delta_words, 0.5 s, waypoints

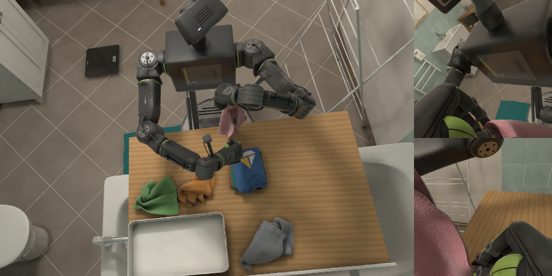R -35 1222 473, -6 75 66, 100 1 8, 0, tips 15 44 124, 22 51 126, 5 44 122, -13 47 122, -28 49 109. L -38 1051 567, -5 100 4, 76 6 -65, 0, tips 19 -42 123, 19 -59 125, 2 -49 126, -13 -48 122, -27 -49 110. Base. Camera 2248, -10 92 38, 99 11 0

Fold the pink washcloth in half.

R right 8 away 1 tipnear 5 cw 7 tipleft 1t505537478i496475487m500494496r500500500l500500500 L right 40 down 7 ccw 9 tipleft 1t501466480i501518493m502513493l500500500 B500500500
